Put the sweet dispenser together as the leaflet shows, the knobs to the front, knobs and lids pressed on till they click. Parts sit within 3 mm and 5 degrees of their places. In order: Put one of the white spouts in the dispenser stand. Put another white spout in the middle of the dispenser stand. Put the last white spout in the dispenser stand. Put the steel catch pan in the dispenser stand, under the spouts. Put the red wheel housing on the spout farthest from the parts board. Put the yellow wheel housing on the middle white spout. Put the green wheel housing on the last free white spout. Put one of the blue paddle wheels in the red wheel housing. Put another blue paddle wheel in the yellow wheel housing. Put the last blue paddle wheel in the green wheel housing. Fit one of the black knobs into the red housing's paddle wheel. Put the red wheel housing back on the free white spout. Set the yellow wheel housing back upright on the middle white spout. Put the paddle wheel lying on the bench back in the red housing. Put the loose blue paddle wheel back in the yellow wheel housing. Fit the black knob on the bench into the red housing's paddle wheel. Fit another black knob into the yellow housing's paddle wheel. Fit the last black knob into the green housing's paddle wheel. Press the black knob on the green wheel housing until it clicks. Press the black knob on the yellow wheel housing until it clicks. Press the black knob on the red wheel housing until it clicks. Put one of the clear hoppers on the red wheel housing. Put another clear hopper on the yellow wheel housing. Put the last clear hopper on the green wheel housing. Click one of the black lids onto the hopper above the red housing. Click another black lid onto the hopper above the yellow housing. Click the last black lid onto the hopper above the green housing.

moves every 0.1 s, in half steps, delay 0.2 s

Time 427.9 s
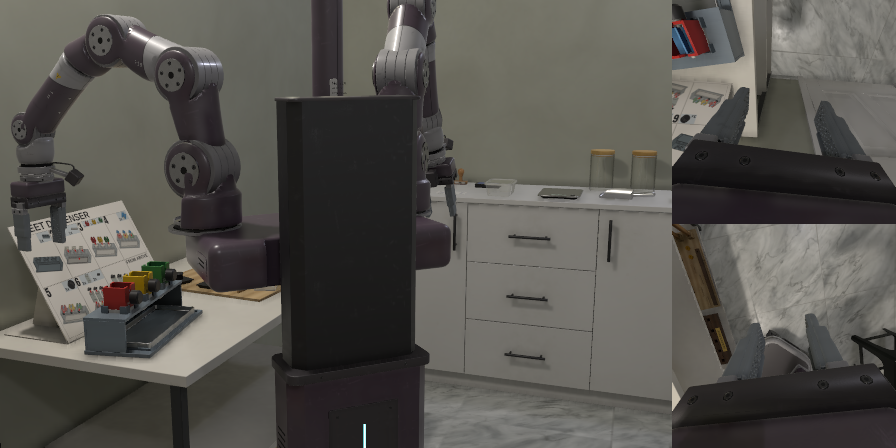C511 R561582690521595523591490461048e538468643 L353585623500600500453500412075e403486599

hold
hold
R501500497 L499500498
hold
hold
hold
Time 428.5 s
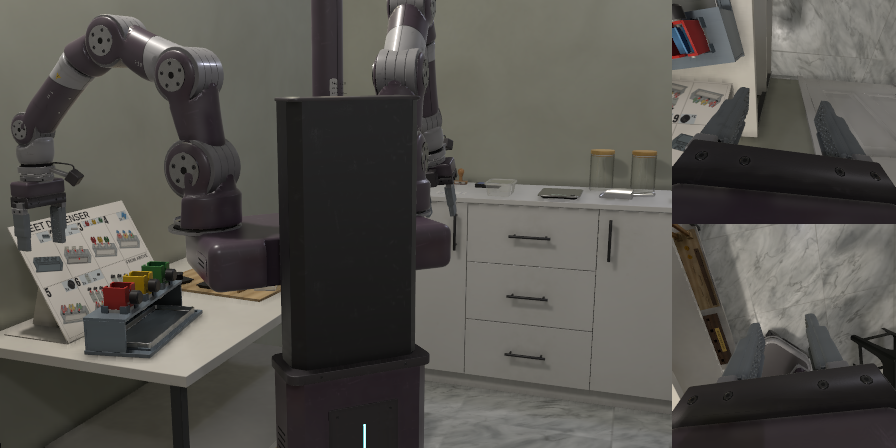C511 R561582690521595523591489461048e538468643 L352586623500600500453500412075e403486599

hold
B504495497
B512487492
R503502503 B521478486
B529470480
B536463476
